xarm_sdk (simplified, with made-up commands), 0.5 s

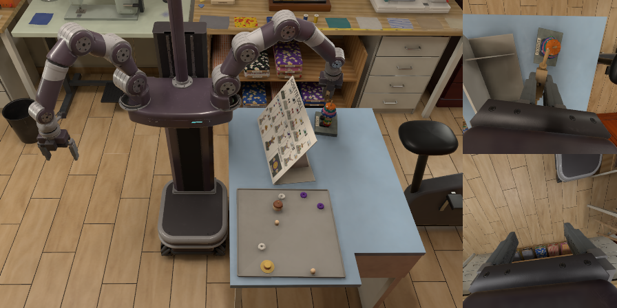R 322 -432 248, 0 0 -100, 0 100 0, 94. L -35 639 256, -17 7 -98, 19 98 4, 19. Base. Camera 1305 183 1374, -66 2 -75, 1 100 1
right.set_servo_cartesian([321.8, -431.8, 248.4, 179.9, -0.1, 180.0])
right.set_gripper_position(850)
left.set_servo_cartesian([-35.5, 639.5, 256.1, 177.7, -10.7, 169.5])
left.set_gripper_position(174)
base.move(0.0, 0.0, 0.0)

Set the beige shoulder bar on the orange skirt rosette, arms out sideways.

right.set_servo_cartesian([321.5, -431.3, 248.7, 180.0, -0.1, 180.0])
left.set_servo_cartesian([-86.3, 667.0, 204.4, 179.7, -11.5, 169.4])
left.set_gripper_position(85)
base.move(0.3, 0.0, 0.0)
